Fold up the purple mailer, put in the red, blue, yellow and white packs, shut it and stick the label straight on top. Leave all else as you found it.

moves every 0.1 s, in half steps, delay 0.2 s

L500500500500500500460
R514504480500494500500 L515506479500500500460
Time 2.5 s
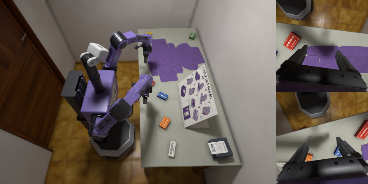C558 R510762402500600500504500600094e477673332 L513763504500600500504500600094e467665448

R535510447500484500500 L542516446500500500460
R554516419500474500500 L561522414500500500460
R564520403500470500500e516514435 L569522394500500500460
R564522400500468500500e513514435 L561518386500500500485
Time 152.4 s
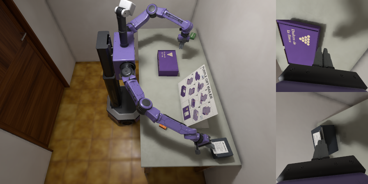C558 R624775312581554475443582493000e507732367 L595759533494599489600506500007e528698585

hold
R499476499 L496500499513502507500
R499450499 L493498496523502514500
R497414503 L493496496521502512500
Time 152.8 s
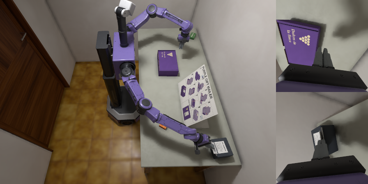C558 R624775312580554475443582493000e507732367 L595759533493599490600507500007e528698584

R496398510 L494496497513500507500
R495384520500502500500
R493376530e476480493
R488374538
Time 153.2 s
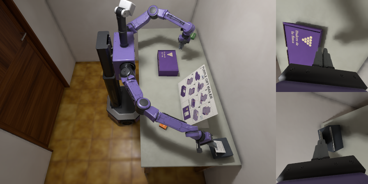C558 R623759313580554475443582493000e504727366 L594758532488599500599512500007e530697577

R484374545500502500500
R479374553500504500500
R480376558
R480378561500504503500
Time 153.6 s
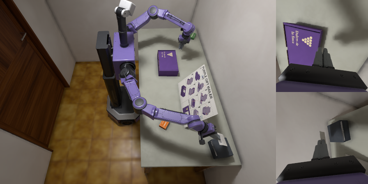C558 R620737320580554474443582494000e500724364 L594758532488599500599512500007e530697577

R480382564
R481392571500502503500
R480406581
R479428594
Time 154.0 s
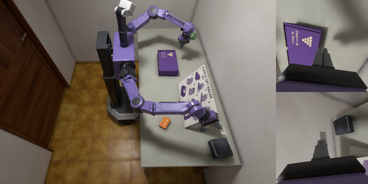C558 R616715333579555472442581495000e498720365 L594759533488599500599512500007e530697577

R476448605500502500500
R473468619
R473484628500502503500
R472494635
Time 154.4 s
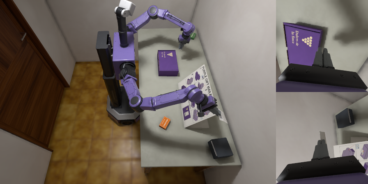C558 R612706351579555471442581496000e497718364 L594759533488599500599512500007e530697577

R473496636
R473498639e507492504
R472498638501500501500
R472500638
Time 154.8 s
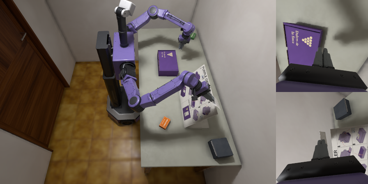C558 R608705370578555470441581496000e496717365 L594759533488599500599512500007e530697577

R473500639
R472500640500500503500
R472500640
R472500638e536444535
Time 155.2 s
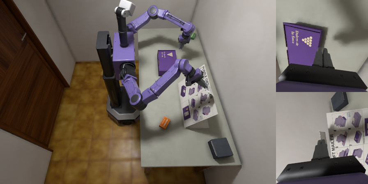C558 R603704394578555470441581497000e499712367 L594758533488599500599512500007e530697577

R471498636500500503500e537440542
R471498636e539436549
R471498636501502501500e538430559
R472502632501502501500e535430565
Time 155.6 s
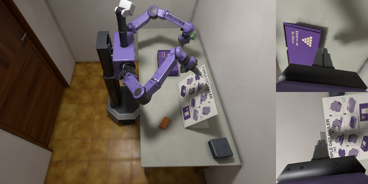C558 R598704417577556469441580497000e505702374 L594759533488599500599512500007e530697577

R472508626e532434567
R472524615e528444563
R470542602500502503500e525454558
R469568584e522468549 L500500500
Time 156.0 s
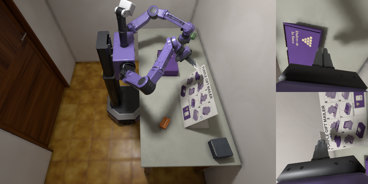C558 R594705439576556468440580498000e511691385 L594758533488599500599512500007e530697577

R470588568500502503500e523480542
R470608554501502501500e524490535
R470618548501504501500e532494536
R469626543500504503500e534496542
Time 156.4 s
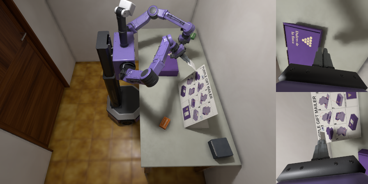C558 R588719452575557467439580498000e515686393 L594759533488599500599512500007e530697577

R469620540e536498546
R479584527500502503500e527500535
R487544513
hold
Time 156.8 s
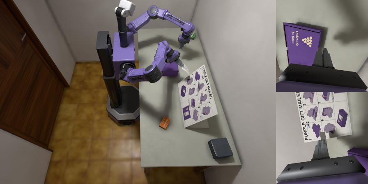C558 R584739459574557465439579500000e521685400 L594759533488599500599512500007e530697577

R497502500
hold
hold
hold
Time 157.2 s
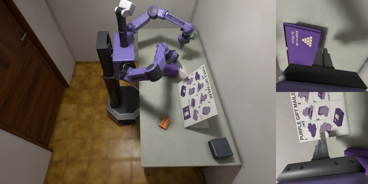C558 R583740460574558465438579500000e522685401 L594758533488599500599512500007e530697577

B499500500
B490500500
B475500500
B462500500
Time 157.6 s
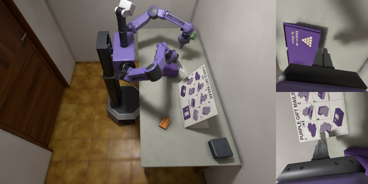C558 R581741459573559465438578500000e520685401 L592759533487599500599513500007e528697577

B458500500
B462500500
B476500500
R511506500
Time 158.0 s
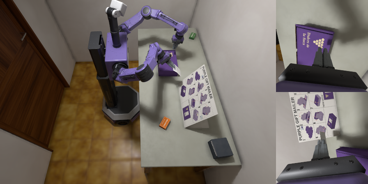C558 R562740458574558466439579500000e504685400 L573758531488599500599512500007e512697576

hold
hold
hold
hold
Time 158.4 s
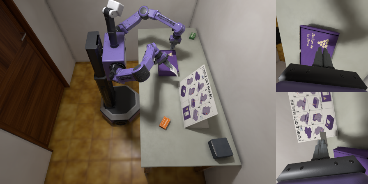C558 R564741458574558465438578500000e502686399 L575759532487599500599513500007e510697576

hold
hold
hold
hold
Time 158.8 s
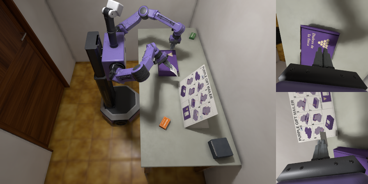C558 R563740458574558465438579500000e502685399 L574759531488599500599512500007e510697576

hold
R501508540
R504516576
R504522607e540484611
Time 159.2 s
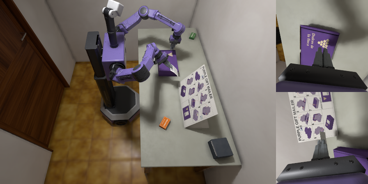C558 R563741459574558466438579500000e502685401 L574758531488599500599512500007e510697576

R503522617e537492617
R503524617e534500617
R504524616e527506616
R504524616e523514614
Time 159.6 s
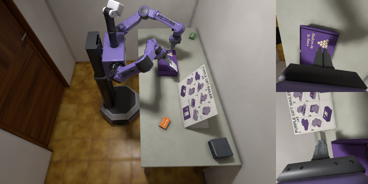C558 R564745481574558465438579500000e508683421 L574758532488599500599512500007e510697576

R504524616e517522612
R504524616e513528610
R504522610501498499500e507532602
R502516578e504524571
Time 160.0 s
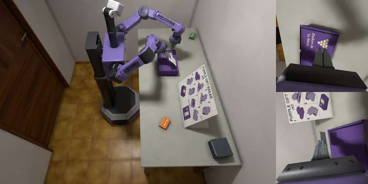C558 R565749498573558465438579500000e512686441 L574759532488599500599512500007e510697576

R499508541
hold
hold
hold
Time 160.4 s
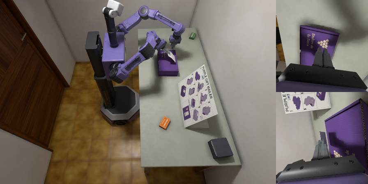C558 R565751508574558465439579500000e512689450 L574758532488599500599512500007e510697576

hold
R504532501
R503560500e514526514
R492574500e514528520
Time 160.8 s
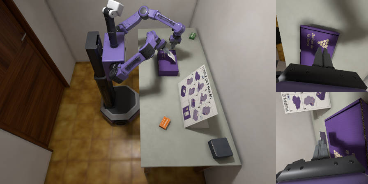C558 R566753508574558466439579500000e512689450 L574758532488599500599512500007e510697576

R475566500e507520518 L503504494
R466558500e500510520 L508522466
R463552500e500510520 L513544435
R470548499 L517560414
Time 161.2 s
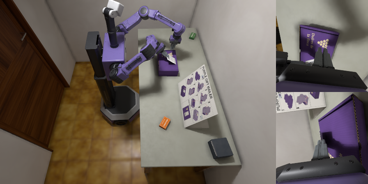C558 R563763508574558466439579500000e514693453 L575760530488599500599512500007e511698575

R480542497 L516566415
R487528499 L508562435
L498556456
L494544477
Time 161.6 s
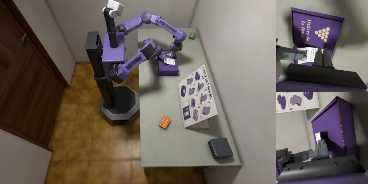C558 R559771508574558466439579500000e514694456 L577771516487599500599513500007e516703564

L496534490
R497498500 L499520499
R492498500500500500525
R480498500
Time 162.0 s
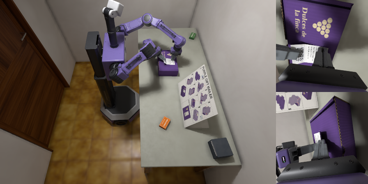C558 R558771508574558466439579500000e514694456 L577776514488599500599512500006e517705563

R469496500 L500506500
R460486501e486482503
R452482501e480478503
R438488501e476476510
